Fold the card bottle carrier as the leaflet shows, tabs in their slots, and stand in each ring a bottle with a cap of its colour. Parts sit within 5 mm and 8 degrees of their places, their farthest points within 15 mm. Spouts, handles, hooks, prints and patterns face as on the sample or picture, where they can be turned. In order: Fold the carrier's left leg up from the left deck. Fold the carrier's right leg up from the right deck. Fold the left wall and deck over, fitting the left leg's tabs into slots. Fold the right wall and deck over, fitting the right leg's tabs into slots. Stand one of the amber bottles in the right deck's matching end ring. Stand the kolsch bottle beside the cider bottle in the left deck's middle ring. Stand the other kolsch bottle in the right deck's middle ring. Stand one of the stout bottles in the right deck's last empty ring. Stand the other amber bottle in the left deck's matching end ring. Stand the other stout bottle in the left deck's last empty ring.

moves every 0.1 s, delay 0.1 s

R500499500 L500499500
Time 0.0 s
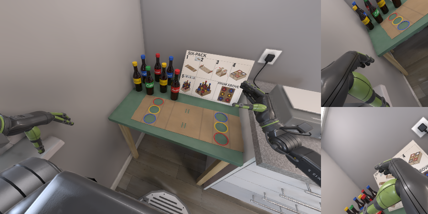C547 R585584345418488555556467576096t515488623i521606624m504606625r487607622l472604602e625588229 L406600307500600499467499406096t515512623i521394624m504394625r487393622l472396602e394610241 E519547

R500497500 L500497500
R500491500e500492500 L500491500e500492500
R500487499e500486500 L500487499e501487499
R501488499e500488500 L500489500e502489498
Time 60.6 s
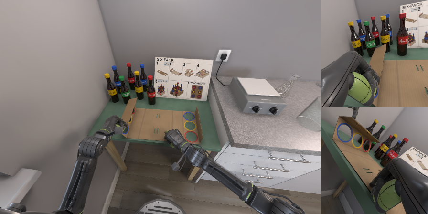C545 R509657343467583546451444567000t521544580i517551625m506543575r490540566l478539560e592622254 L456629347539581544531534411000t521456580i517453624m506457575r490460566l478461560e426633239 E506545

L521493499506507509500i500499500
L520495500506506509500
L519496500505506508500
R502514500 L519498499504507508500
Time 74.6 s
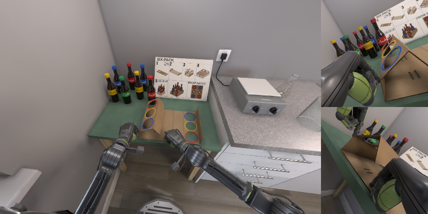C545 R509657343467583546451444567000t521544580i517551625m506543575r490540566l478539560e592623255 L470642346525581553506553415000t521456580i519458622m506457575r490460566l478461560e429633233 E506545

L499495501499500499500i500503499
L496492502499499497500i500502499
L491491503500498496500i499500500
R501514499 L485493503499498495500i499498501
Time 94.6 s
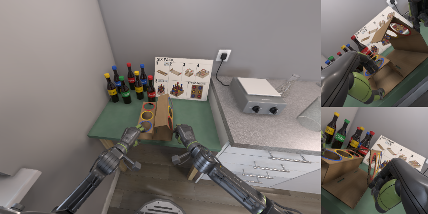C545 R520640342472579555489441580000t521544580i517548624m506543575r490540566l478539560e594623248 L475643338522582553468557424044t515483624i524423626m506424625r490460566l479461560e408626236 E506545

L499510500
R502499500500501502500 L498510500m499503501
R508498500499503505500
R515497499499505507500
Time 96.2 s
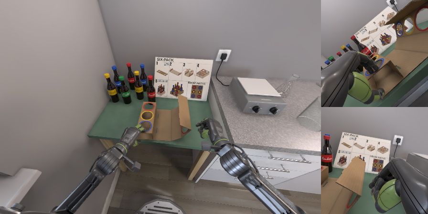C545 R547621339464572560533450580000t521544580i517548625m506543575r490540566l478539560e606617235 L475643338522582553468557424044t515483624i524423626m506424625r490460566l479461560e408626237 E506545

R499500501
hold
Rt500500502i500503501
Rt499498518i499517504m500501511
Rt497481538i501532504m499514534
Rt495458539i504545500m499537546l501500500 Li499506499m500503501
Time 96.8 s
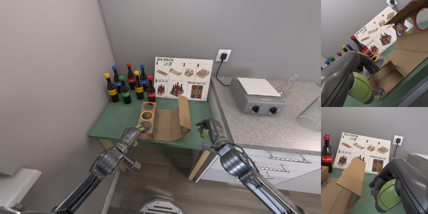C545 R547620339464572560533450580000t521544586i517553626m506543578r490540566l478539560e606617235 L475643338522582553468557424044t515483624i524423626m507424625r490460566l479461560e408626237 E506545

Rt496449523i506537498m501557536
Rt498464506i505524497m501543516
Rt499483498i504514496m501526501 Lm499503501
Rt499494498i502507498m501511499
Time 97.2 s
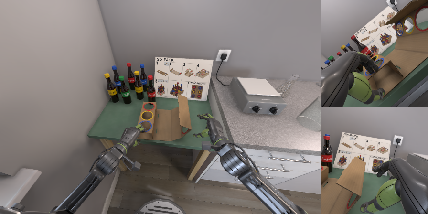C545 R547621339464572560533450580092t516492624i523601626m506598626r490540566l478539560e606617235 L475643338522582553468557424044t515483624i524424625m507424625r490460566l479461560e408626237 E506545

hold
hold
Rt500499500
Rt500502501i500498501m500497500
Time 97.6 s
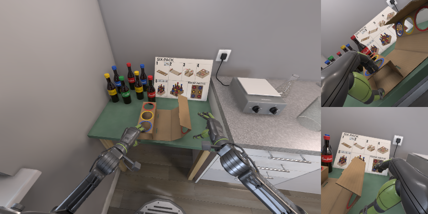C545 R547621339464572560533450580096t515488623i524606624m507606626r490540566l478539560e606617235 L475643338522582553468557424044t515483624i524424625m506424625r490460566l479461560e408626237 E506545

R499500501
R498501500500500501500t500505502m500498500
R497502500500500502500t500504501i500496501m500496500
R497502500500500502500t500506501i500495501r500500499
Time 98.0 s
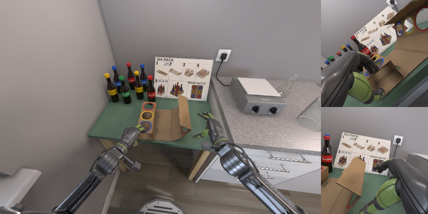C545 R547621338464572560534450580096t515491624i524604625m507604625r490540566l478539560e606617235 L475643338522582553468557424044t515483624i524424625m506424625r490460566l479461560e408626237 E506545

R497503499500499502500t500499500i500499500m500499500r500500499
R497503499t500504500i500497500m500495500r501500500
R497502500500500502500i500497500r500500501
R496502500t500506500i500494500m500494500
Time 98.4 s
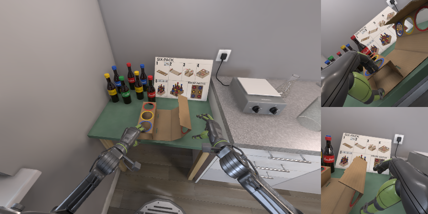C545 R545622338461570560534451580087t515496625i524598626m507598625r490540566l478539560e605618233 L475643338522582553468557424044t515483624i524424625m506424625r490460566l479461560e408626237 E506545

R497502499501500502500i500497500m500495500
R497503499t500505500i500495500m500495500 Lm500503501
R497503500500500501500t500503500i500492500m500495500
R497502500500500502500t500505500i500495500m500495500 Lm500503501
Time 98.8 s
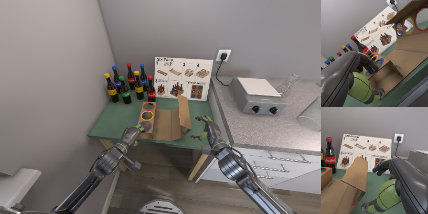C545 R544623337459569560536451580075t515502625i524592626m506592625r490540567l478539560e603619231 L475643338522582553468557424044t515483624i524424625m506424625r490460566l479461560e408626237 E506545

R497502499500499502500t500508500i500493500m500495500 Lm500503501
R497502499500499502500t500505500m500495500
R498502500500500502500t500508500i500497500m500495500 Lm499503501
R497502500t500505500i500495500m500495500 Lm499503501
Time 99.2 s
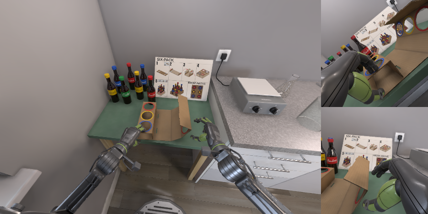C545 R543624336457567560537452580061t515508625i524584626m506585625r490540567l478539560e602620230 L475643338522582553468557424044t515483624i524424625m507424625r490460566l479461560e408626237 E506545

R497502500500500502500t500508500i500497500m500495500 Lm499503502
R497502499t500503500i500496500m500495500 Li500506499
R498502500500500501500t500503500i500495500m500495500
Rt500505499i500496499m500497499r500500499
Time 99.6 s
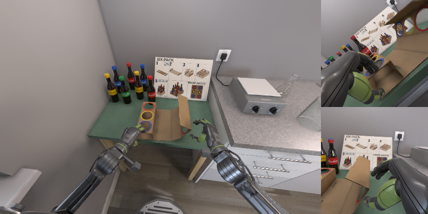C545 R542625335455566560538453580049t515515625i524580626m506579626r490540567l478539560e601620228 L475643338522582553468557424044t515483624i524424625m506424626r490460566l479461560e408626237 E506545

Rt500500499m500498500 Lm500502501
Rt500501500
Rt500499500
hold
R498501501
R497505501
